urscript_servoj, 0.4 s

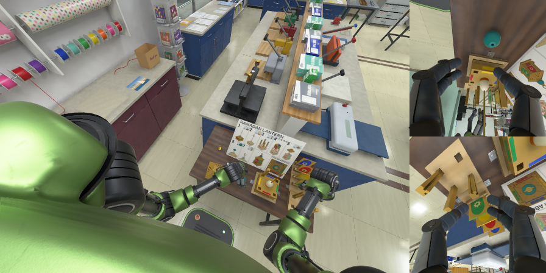R joints 18 5 96 -35 -95 -82, 499 -410 169, 23 0 -97, 42 90 10, 32, tips 0 -25 145, 12 24 147, -12 24 147. L joints -38 -6 101 -16 -53 -121, 427 -75 141, 3 -41 -91, 99 12 -2, 55, tips 0 37 145, 12 -36 147, -12 -36 146. Torso joints 791. Base. Camera 97 29 984, 50 24 -83, 43 -90 0
servoj([0.3064, 0.0908, 1.6823, -0.6185, -1.6498, -1.4381]) # right
rq_move(191) # right
set_thumb([0.000, -0.025, 0.145]) # right
set_index([0.012, 0.024, 0.147]) # right
set_middle([-0.012, 0.024, 0.147]) # right
servoj([-0.6683, -0.1044, 1.7605, -0.2846, -0.9246, -2.1103]) # left
rq_move(144) # left
set_thumb([0.000, 0.037, 0.145]) # left
set_index([0.012, -0.036, 0.147]) # left
set_middle([-0.012, -0.036, 0.146]) # left
set_torso([0.791])
set_base([0.000, 0.000, 0.0000])

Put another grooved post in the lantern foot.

servoj([0.3151, 0.0771, 1.5977, -0.6152, -1.5560, -1.3814]) # right
set_index([0.012, 0.025, 0.147]) # right
set_middle([-0.012, 0.023, 0.147]) # right
rq_move(143) # left
set_middle([-0.012, -0.035, 0.146]) # left
set_base([0.000, 0.000, 0.0001])
